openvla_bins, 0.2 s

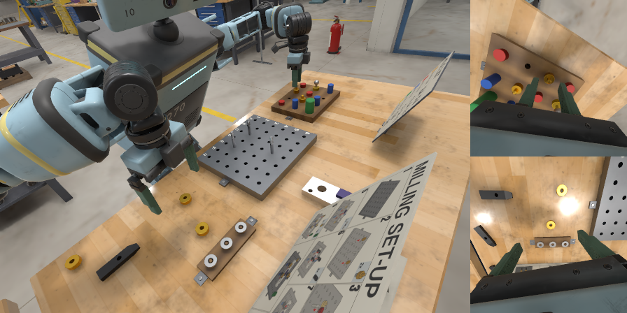R -120 59 476, 15 74 65, 50 -63 60, 110. L 250 -306 956, 14 74 66, 44 -64 63, 40. Base. Camera 508, -15 -74 -65

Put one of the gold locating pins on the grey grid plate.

128 128 128 128 128 128 255 130 135 135 128 128 128 92 128 128 128
